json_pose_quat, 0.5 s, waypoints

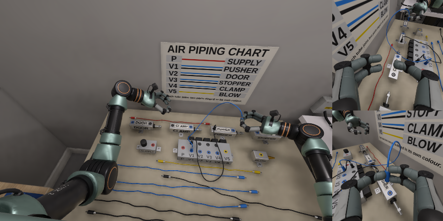R 581 -300 141, 47 84 -28, 87 -49 0, 4, tips 0 -11 128, 12 9 130, -12 10 130. L 610 36 172, 23 -83 -50, -96 -26 0, 22, tips 0 20 129, 12 -19 131, -12 -19 131. Base. Camera 132 7 675, 66 7 -75, 10 -100 0
{"right": {"position": [0.581, -0.300, 0.141], "rotation": [0.304, -0.690, -0.402, -0.519], "gripper": 0.004, "thumb": [0.000, -0.011, 0.128], "index": [0.012, 0.009, 0.130], "middle": [-0.012, 0.010, 0.130]}, "left": {"position": [0.610, 0.036, 0.172], "rotation": [0.303, 0.689, -0.526, 0.396], "gripper": 0.022, "thumb": [0.000, 0.020, 0.129], "index": [0.012, -0.019, 0.131], "middle": [-0.012, -0.019, 0.131]}, "base": [0.000, 0.000, 0.000]}

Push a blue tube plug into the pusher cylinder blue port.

{"right": {"position": [0.588, -0.288, 0.091], "rotation": [0.314, -0.674, -0.390, -0.544], "gripper": 0.000, "thumb": [0.000, 0.004, 0.118], "index": [0.012, -0.004, 0.122], "middle": [-0.012, -0.004, 0.122]}, "left": {"rotation": [0.304, 0.689, -0.526, 0.396], "middle": [-0.012, -0.018, 0.131]}}
